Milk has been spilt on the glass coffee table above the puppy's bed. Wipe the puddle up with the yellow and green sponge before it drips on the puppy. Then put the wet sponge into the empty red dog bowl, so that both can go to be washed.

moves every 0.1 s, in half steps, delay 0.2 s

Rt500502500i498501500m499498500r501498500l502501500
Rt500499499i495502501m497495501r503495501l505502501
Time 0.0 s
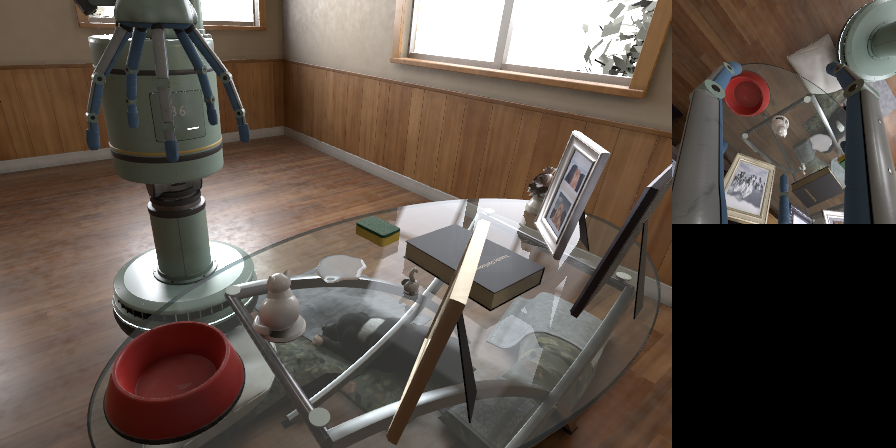C526 R445538401500600500581500559182t500400692i595469692m559581692r441581692l405469692e428438445

Rt500520507i486505504m488484506r509488504l519506506
Rt500521507i485505504m488484505r509488504l519506505
Ri487504503m488483505r508489503l519506505
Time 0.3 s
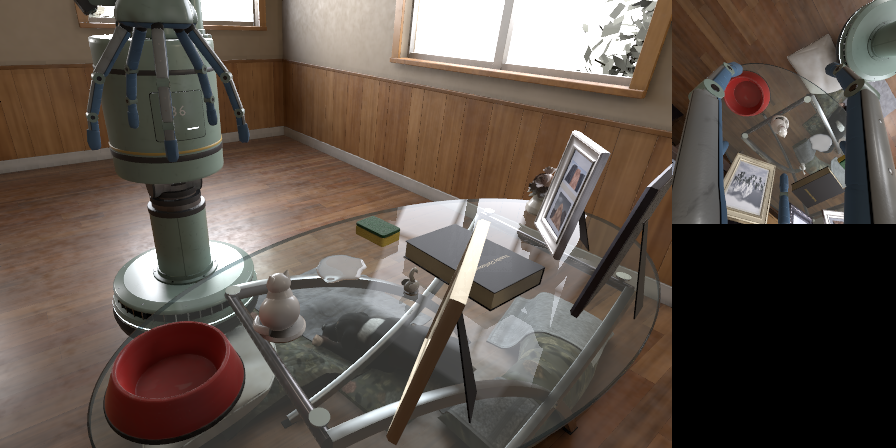C526 R445538401500600500581500559182t500401691i593470692m557579692r443579692l407470692e428437445

Rt500506501i492503501m488483503r505493501l516505502
Rt500503500i494502500m488483502r504495500l513504501
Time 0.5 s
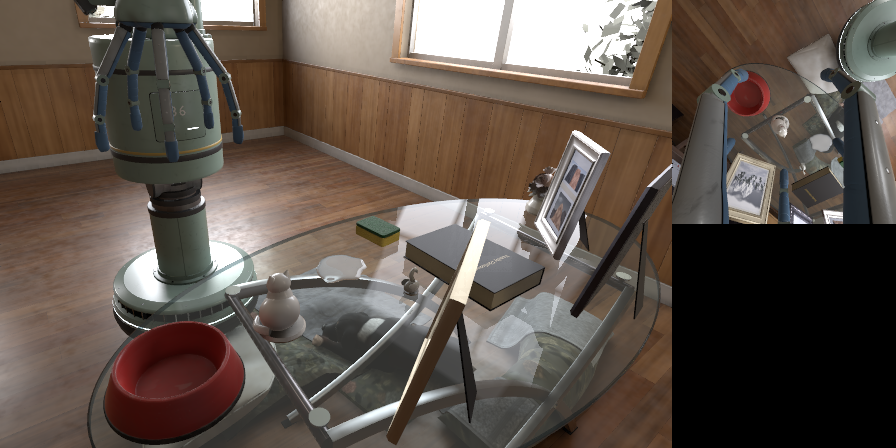C526 R445538401500600500581500558157t500416697i583473695m549568696r449570695l420474696e428437445

Rt500504500i494502500m488483501r504495500l510503500
Rt500505500i494502499m488483500r504495499l508503499
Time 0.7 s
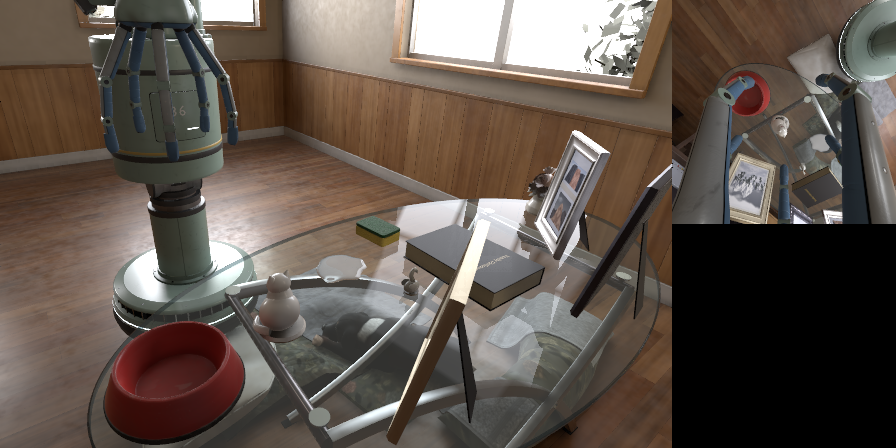C526 R445538401500600500581500558141t500422698i577475696m542558698r453565696l430477698e428437445

Rt500506500i494502499m488483499r504495499l507502499
Rt500506500i494502499m488484498r504495499l507502499
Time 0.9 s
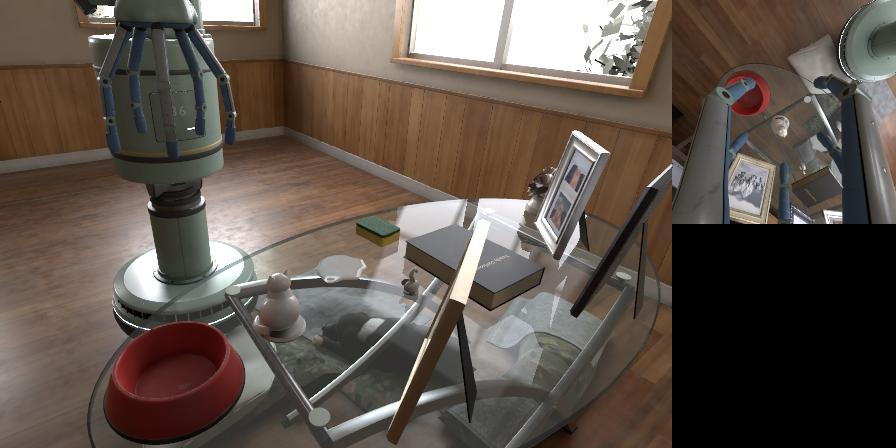C526 R445538401500600500581500558128t500424698i573476696m534547699r455562696l438480698e428437445

Rt500506499i493502499m488484497r504494499l507502498
Rt500507499i493502499m488484496r504494499l507502498
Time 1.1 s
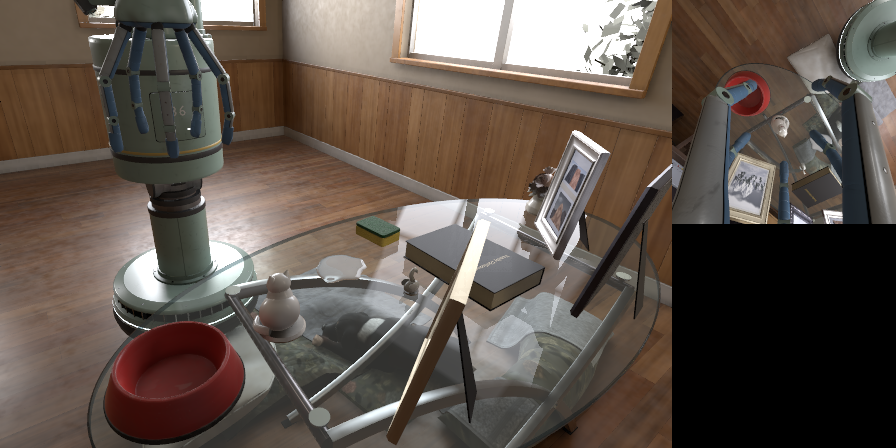C526 R445538401500600500581500558114t500428698i569478695m527537699r458558695l443481697e428437445

Rt500508499i493502499m489484495r504494499l506502498
R508504508500498500500t500510499i494502499m489485495r504495499l507502498
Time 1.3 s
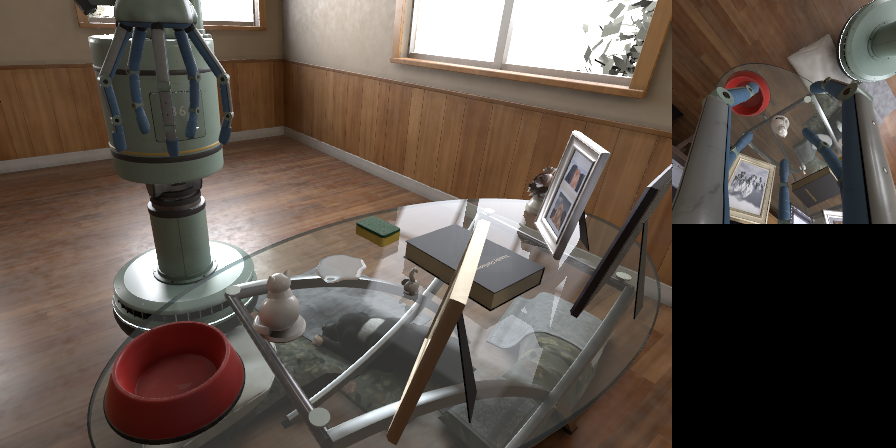C526 R445538401500600500581500558100t500432698i565479694m519527697r460555694l447483696e428437445

R518510519497494501500t500510498i494502498m489485493r504495498l507502497
R537518535495488502500t500509498i494502498m489485493r503495498l507502498
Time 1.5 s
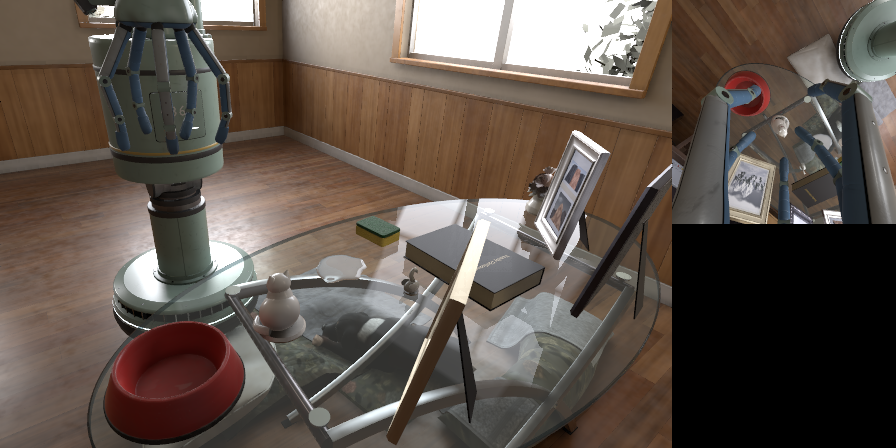C526 R445538401500600500581500558085t500437697i560480694m512516694r463551694l451484695e428437445

R555528554493482501500t500509497m490486492l505502498
R568536564493478501500t500509497m492490493
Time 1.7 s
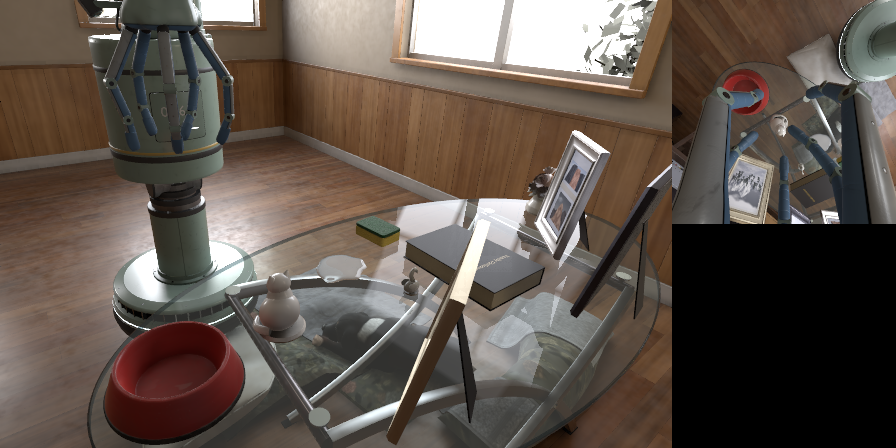C526 R447539403500600499580501560070t500444696i556482693m505507691r465548693l456486693e430437447

R572540572493476501500t500509497m495493494
R575540573491476501500m497496495
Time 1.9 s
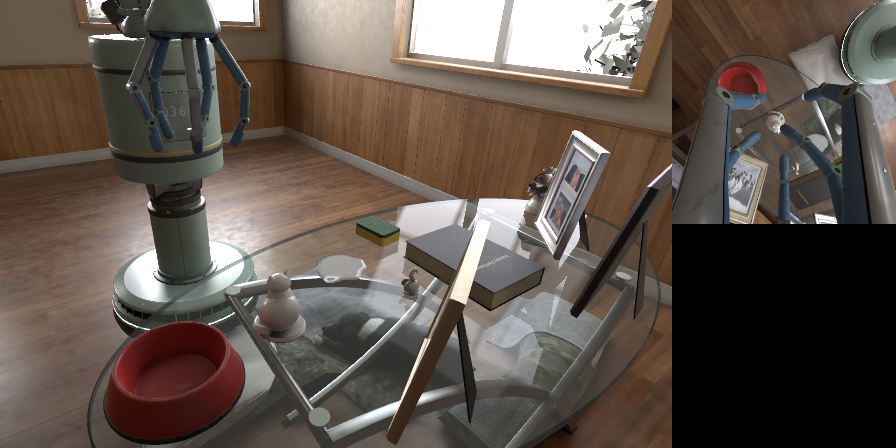C526 R453541407499600496576503565060t500449695i553483692m498498686r467545692l459487692e434436451

R577538574491476501500t500503499m497496495
R575540573492476499500m498497495
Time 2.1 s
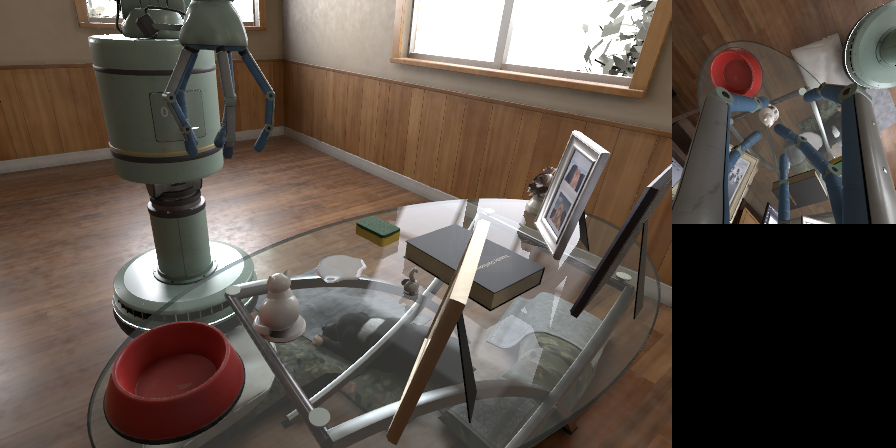C526 R461546415499600494570505571060t500456693i553483691m494492681r467545692l461487692e441436456

R575540573492476499500
R573540574492476499500
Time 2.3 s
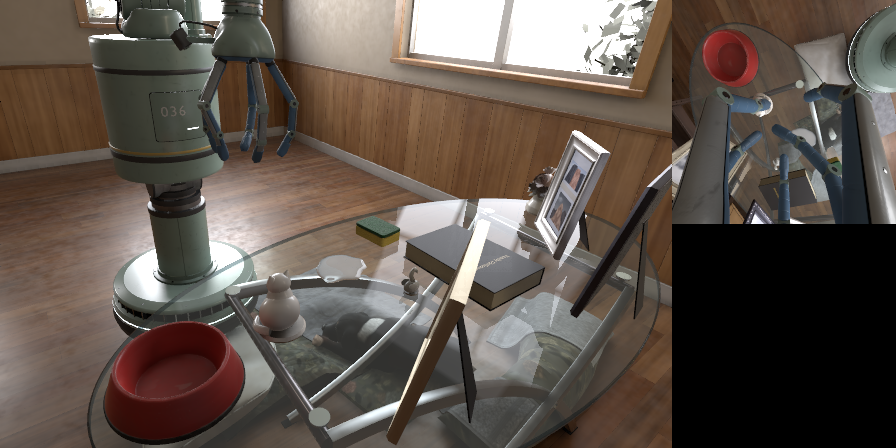C526 R469550423499600490563508577061t500458692i553483691m493490678r467545692l461487692e448437463

R575540573492476499500
R573540573492476499500
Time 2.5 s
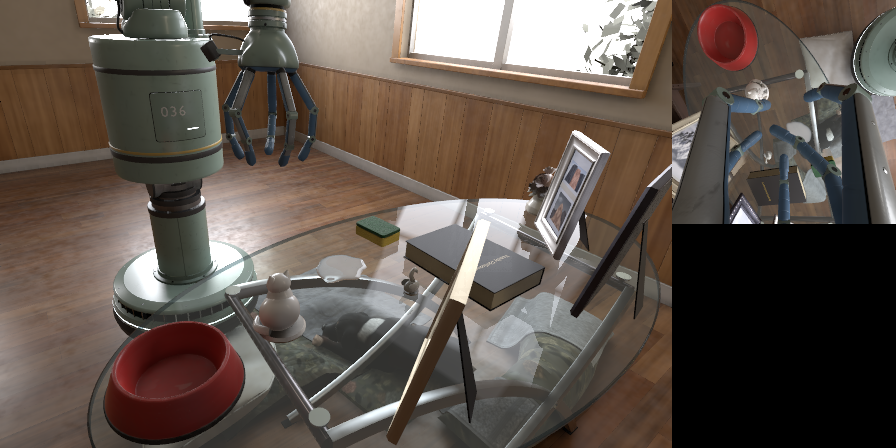C526 R477554430500599487556511582062t500459692i553483691m491488675r467545692l461487692e455439470

R573542574491476496500
R573540574491476496500
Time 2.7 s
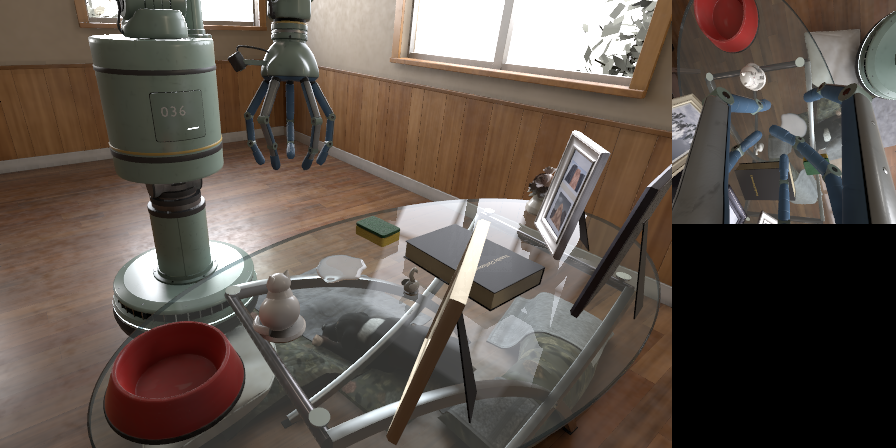C526 R485559438501599484548514586062t500459692i553483691m491488675r467545692l461487692e462441477

R573538573491476496500
R576538572493476495500
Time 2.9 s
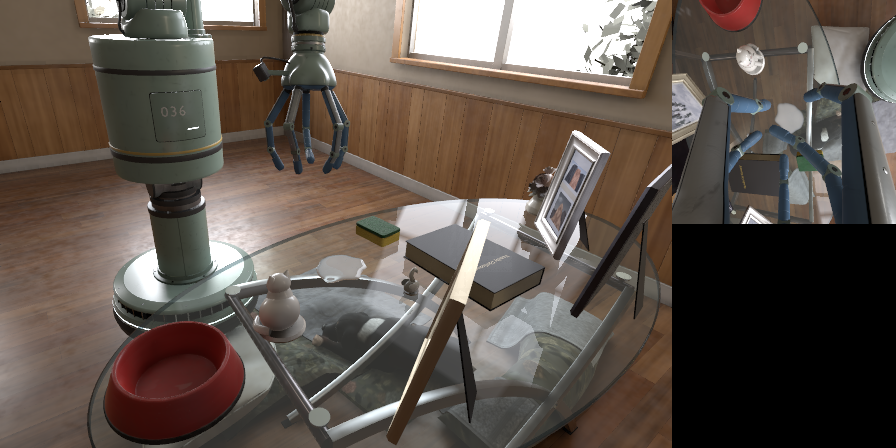C526 R494563445503598481541516590062t500459692i553483691m491488675r467545692l461487692e468445484

R573540573493476495500
R572544572492476494500
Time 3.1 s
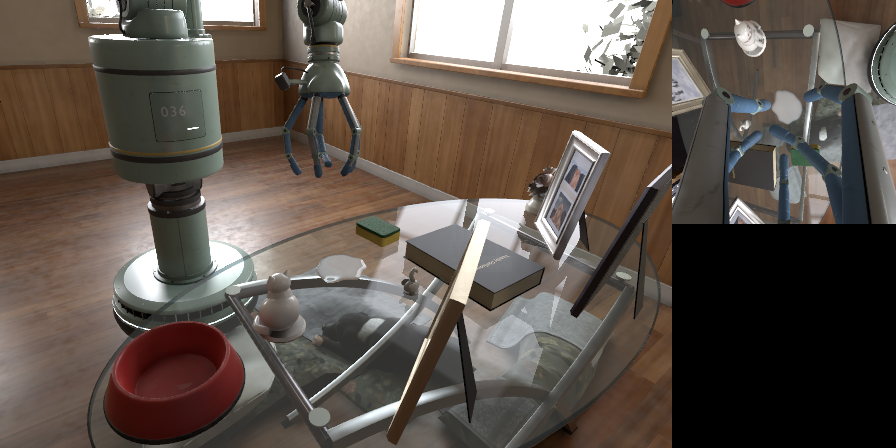C526 R502567453506597477533520593062t500459692i553483691m491488675r467545692l461487692e474449492

R571548569492474494500
R564552564493474495500
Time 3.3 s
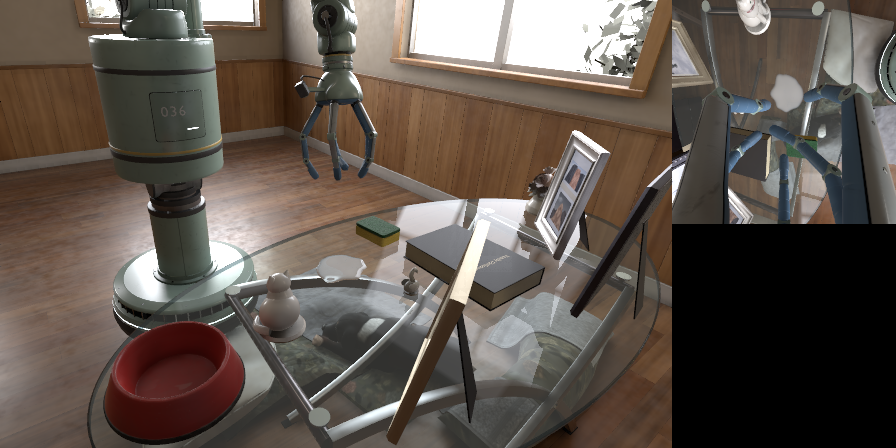C526 R510571460509597476525522594062t500459692i553483691m491488675r467545692l461487692e478453498

R559558560493476495500
R553566555494478493500
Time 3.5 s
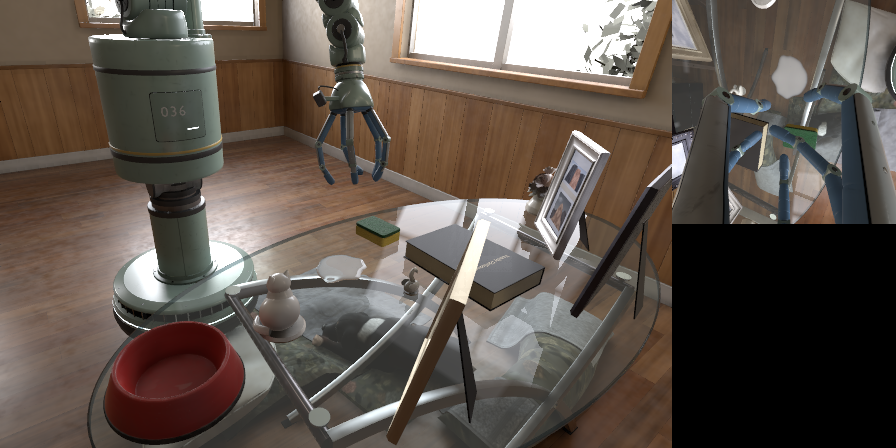C526 R518577468513595473516525596062t500459692i553483691m491488675r467545692l461487692e482459505

R546570546497480492500
R533564534496484494500
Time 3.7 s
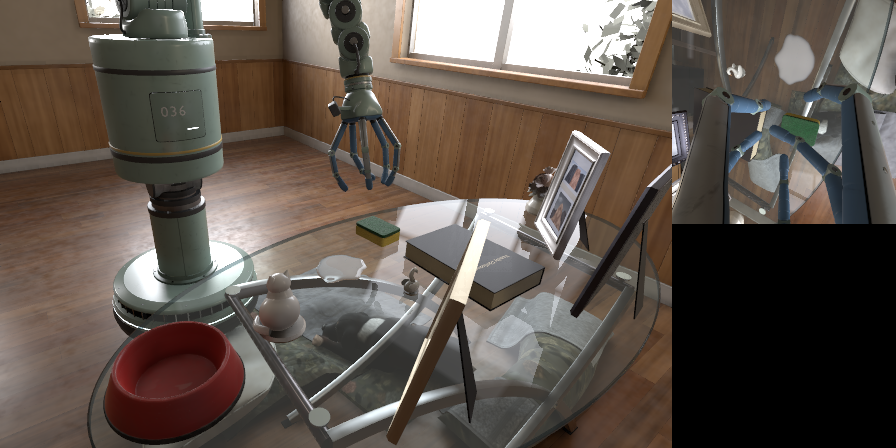C526 R525583474517595472508527596062t500459692i553483691m491488675r467545692l461487692e484466509

R522548520498488495500
R511528509499492497500
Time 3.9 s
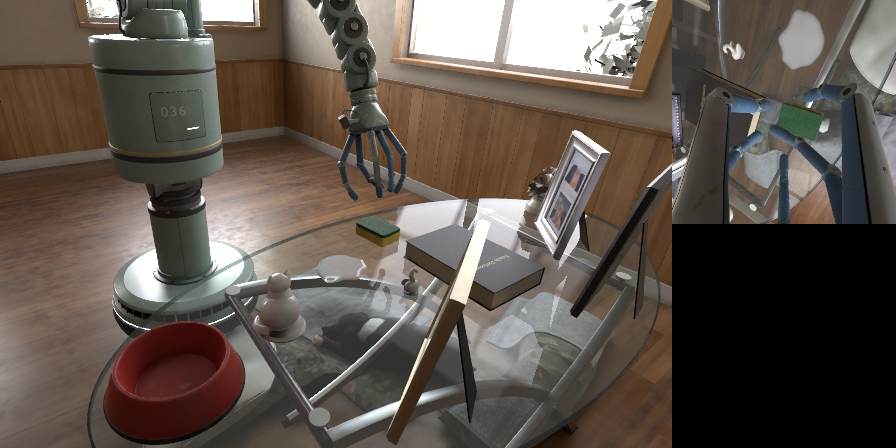C526 R530590480521594472501529596062t500459692i553483691m491488675r467545692l461487692e484474511

R502512501
R500502500
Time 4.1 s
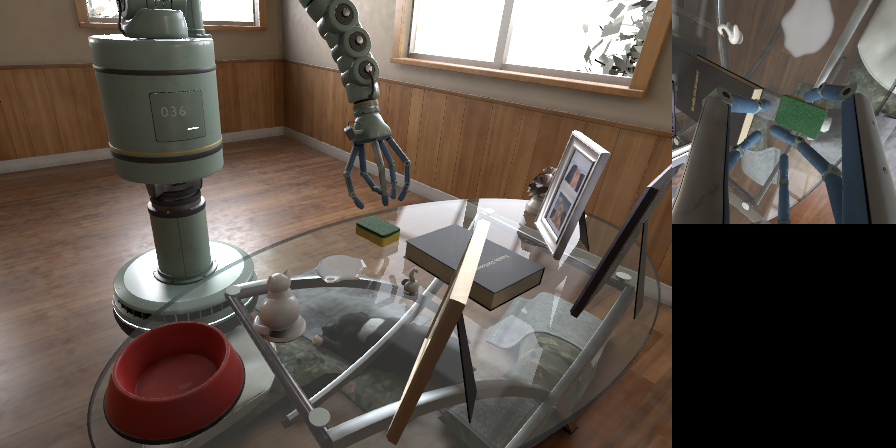C526 R533595483523593471497530595062t500459692i553483691m491488675r467545692l461487692e485479510

hold
hold
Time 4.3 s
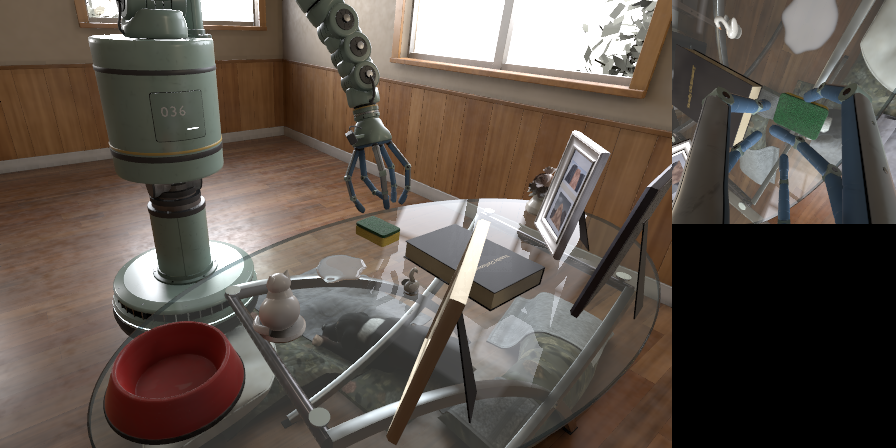C526 R534597483524593472496530595062t500459692i553483691m491488675r467545692l461487692e485481510

R498506499
R496518498
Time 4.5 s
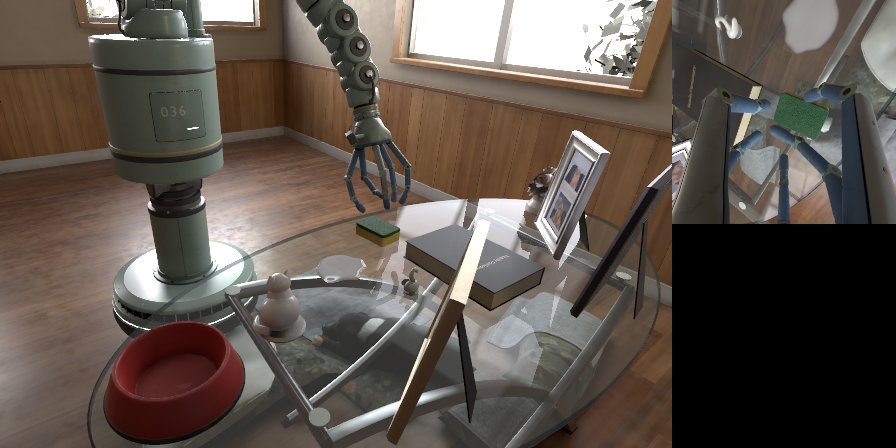C526 R534597483524593472496530595062t500459692i553483691m491488675r467545692l461487692e485481510

R493530497500498500500
R493540497
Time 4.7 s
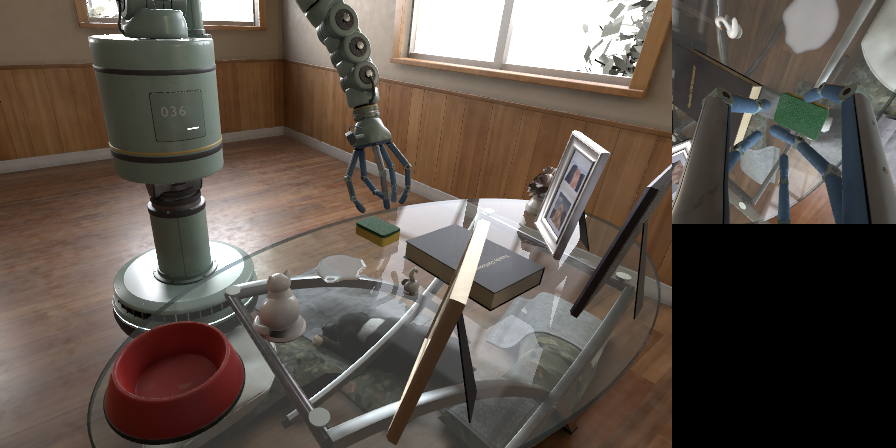C526 R534597483524593472496530595062t500459692i553483691m491488675r467545692l461487692e485481510

R494544498501498498500
R496542498
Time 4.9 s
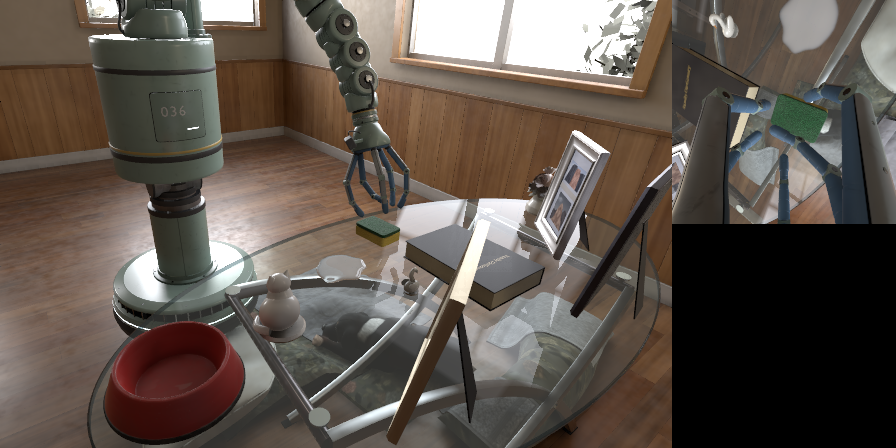C526 R533600483524593472495530595062t500459692i553483691m491488675r467545692l461487692e484484509

R499532497
R500526500498500499500
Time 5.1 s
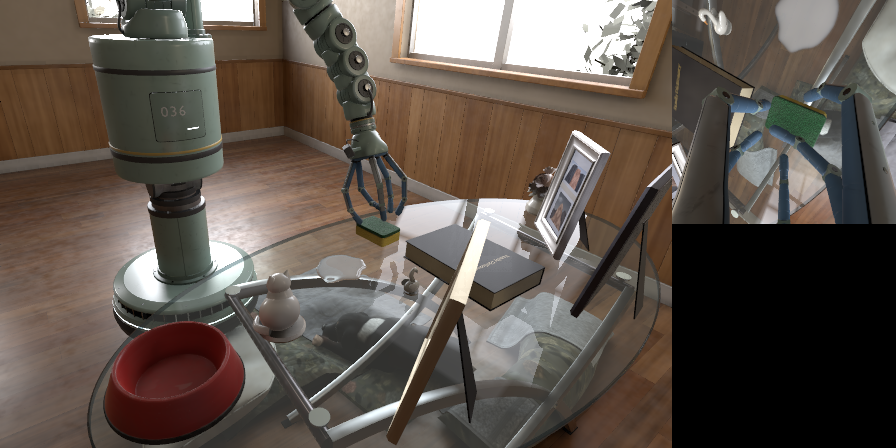C526 R532604482524593472495530595062t500459692i553483691m491488675r467545692l461487692e484488507

R499518502
R500508500
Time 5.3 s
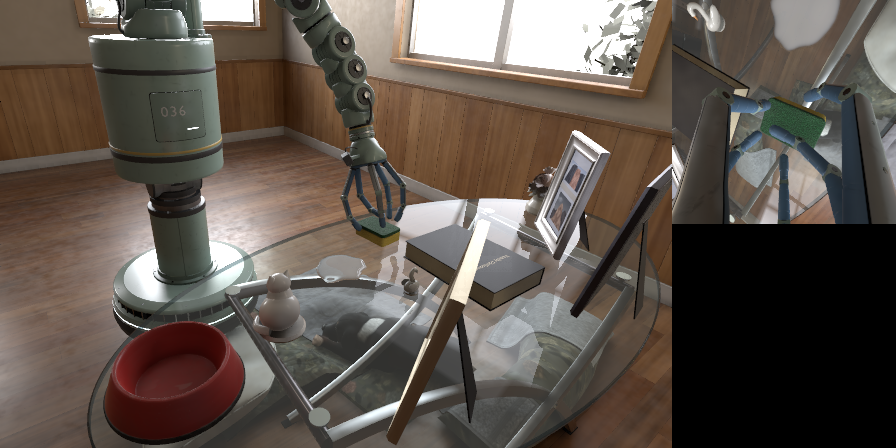C526 R532609482525593472495530595062t500459692i553483691m491488675r467545692l461487692e484492505

hold
hold
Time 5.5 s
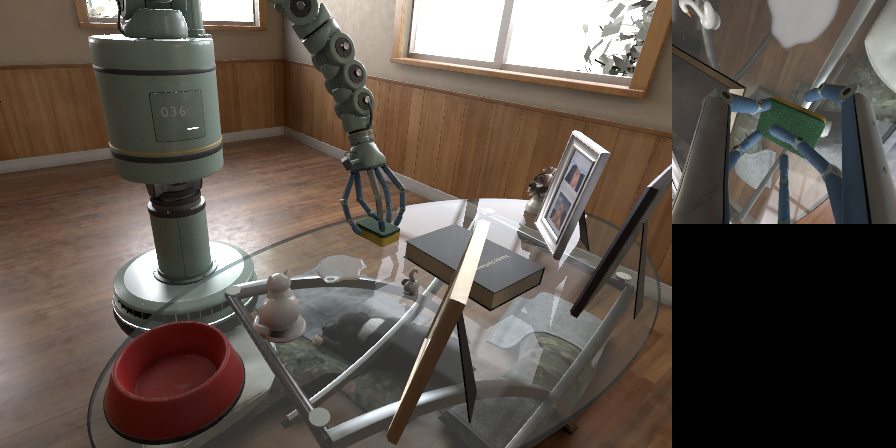C526 R532611482525593472494530595062t500459692i553483691m491488675r467545692l461487692e484494505

Ri498501500r501498500
Ri486505500r509488500
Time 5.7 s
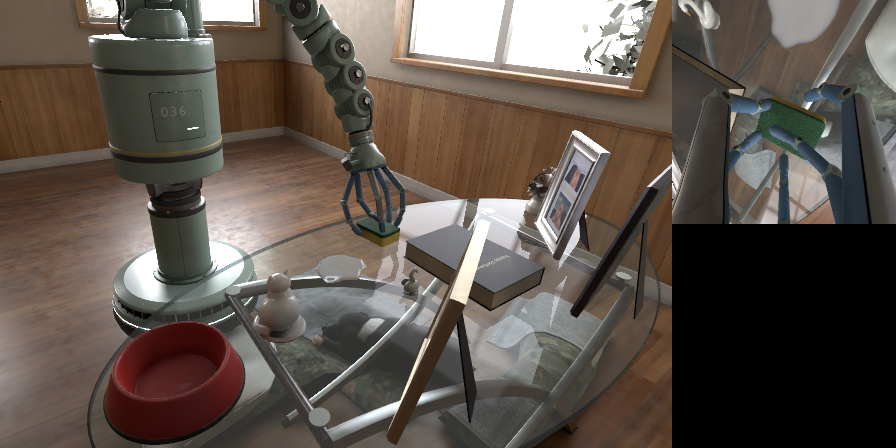C526 R532611482525593472494531595062t500459692i553483691m491488675r467545692l461487692e483495505

hold
Ri486504500r508488500
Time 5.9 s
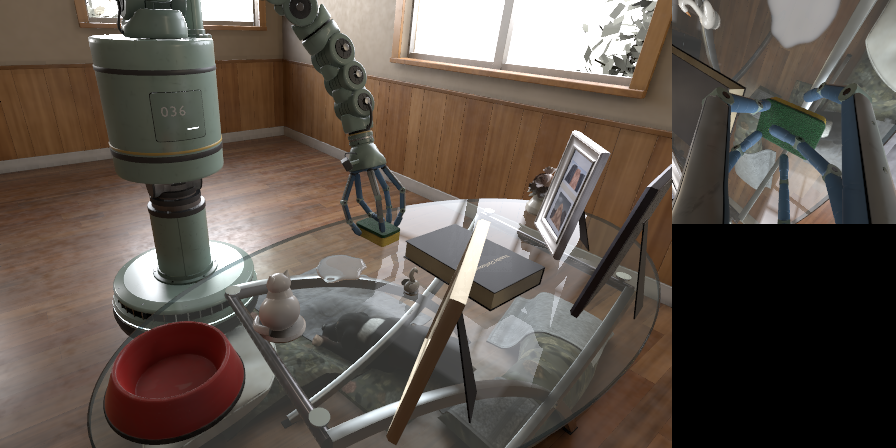C526 R532611482525593472494531595062t500459692i552483691m491488675r467545692l461487692e483495505

Ri488504500r507490500
hold
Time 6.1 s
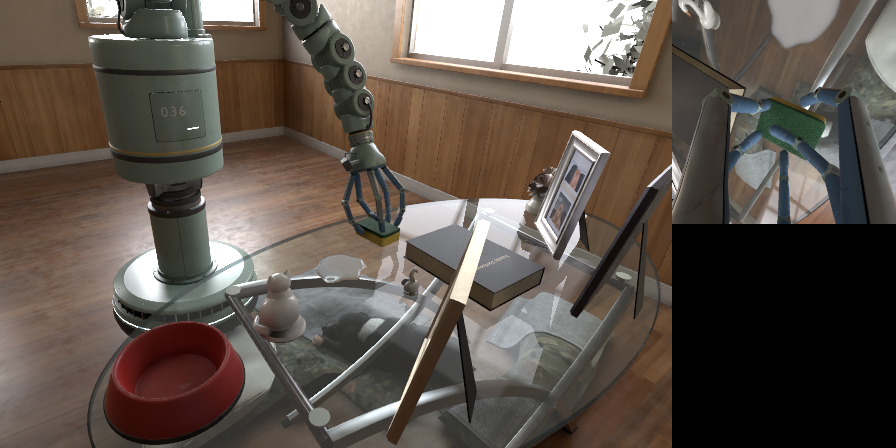C526 R532611482525593472494531595054t500459692i542486692m491488675r474536692l461487692e483495505

Ri494502500
hold
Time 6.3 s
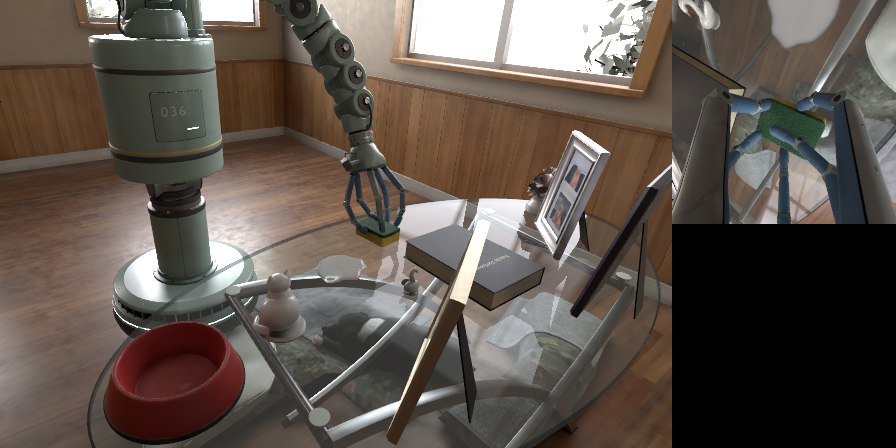C526 R532611482525593472494531595051t500459692i537488692m491488675r477531692l461487692e483495505

hold
hold
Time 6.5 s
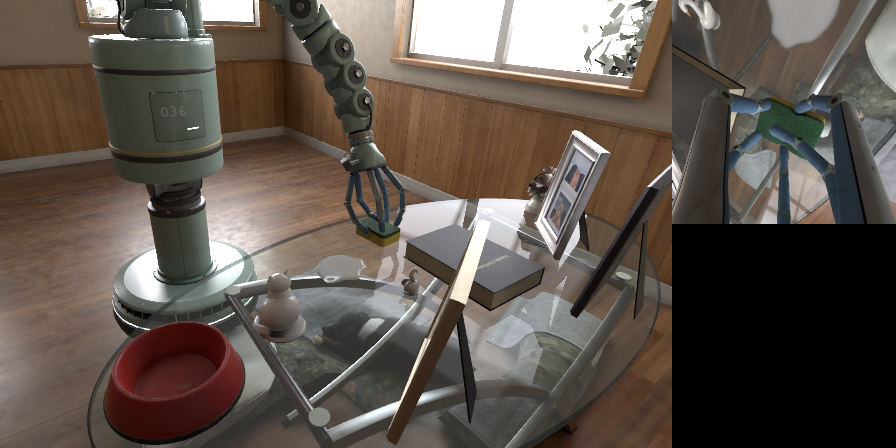C526 R532611482525593472494531595049t500459692i534489692m491488675r479529692l461487692e483495505

R499488497
R495474491500504500500
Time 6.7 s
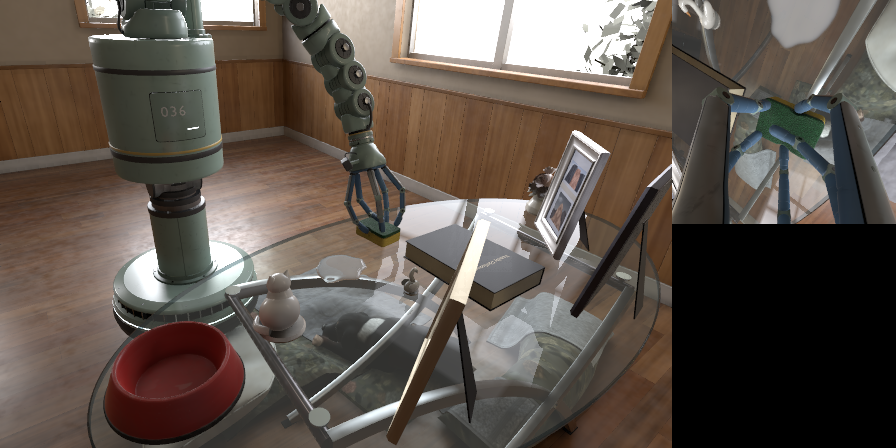C526 R532611482525593472494531595048t500459692i534489692m491488675r479529692l461487692e483495505

R490464472500512500500
R483468454502520501500
